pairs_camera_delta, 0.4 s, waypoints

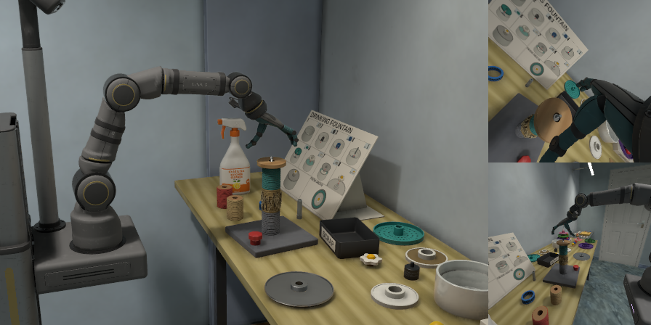R 78 -42 1697, -2 96 28, 95 -7 30, 81, tips 13 -31 90, 18 109 91, 4 110 92. Base. Camera 722, 0 -96 -28

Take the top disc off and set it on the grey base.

position x=+0 y=+12 z=+4 rotation rx=+0.0 ry=-0.1 rz=+0.0 thumb thumb_x=+0 thumb_y=+4 thumb_z=+3 index index_x=+0 index_y=-4 index_z=+4 middle middle_x=+0 middle_y=-6 middle_z=+4 | base forward=+0 left=+0 turn_left=+0.0
